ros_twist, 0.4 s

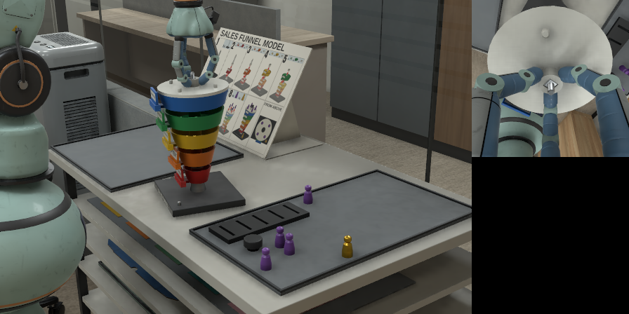R 365 43 1049, -1 -3 -100, -8 -100 3, 21, tips 0 -18 145, 16 10 146, -16 10 146. Base. Camera -327 -1188 1389, 51 79 -34, 83 -55 -3

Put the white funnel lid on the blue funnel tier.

twist: {linear: {x: 0.000, y: 0.000, z: 0.000}, angular: {x: 0.00, y: 0.00, z: 0.00}}
gripper: {position: 0.034}
thumb: {thumb_x: 0.000, thumb_y: -0.058, thumb_z: 0.019}
index: {index_x: 0.068, index_y: 0.035, index_z: 0.030}
middle: {middle_x: -0.067, middle_y: 0.038, middle_z: 0.030}
cmd_vel: {linear: {x: 0.000, y: 0.000}, angular: {z: 0.000}}
